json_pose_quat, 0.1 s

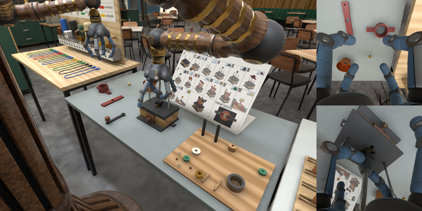R 518 14 913, 1 1 -100, 12 99 1, 30, tips 0 -26 162, 115 0 177, -15 24 161, -120 0 176. L 500 461 1049, 0 0 -100, -71 71 0, 88, tips 0 54 179, 54 0 179, 0 -54 179, -53 0 179. Base. Camera -72 -517 1343, 64 57 -52, 67 -74 0
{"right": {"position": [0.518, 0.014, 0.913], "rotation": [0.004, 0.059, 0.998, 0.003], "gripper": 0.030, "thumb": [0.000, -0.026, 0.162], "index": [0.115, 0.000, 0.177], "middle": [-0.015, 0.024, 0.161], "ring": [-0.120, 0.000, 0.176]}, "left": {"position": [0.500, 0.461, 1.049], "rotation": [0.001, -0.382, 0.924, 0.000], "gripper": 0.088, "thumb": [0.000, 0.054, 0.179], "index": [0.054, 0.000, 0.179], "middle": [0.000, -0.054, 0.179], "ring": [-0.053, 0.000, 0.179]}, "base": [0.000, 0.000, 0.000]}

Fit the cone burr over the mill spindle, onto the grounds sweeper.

{"right": {"position": [0.521, 0.014, 0.911], "rotation": [0.000, -0.021, 1.000, -0.002], "gripper": 0.015, "thumb": [0.000, -0.017, 0.157], "middle": [-0.002, 0.009, 0.153]}, "left": {"index": [0.053, 0.000, 0.179], "ring": [-0.054, 0.000, 0.179]}}
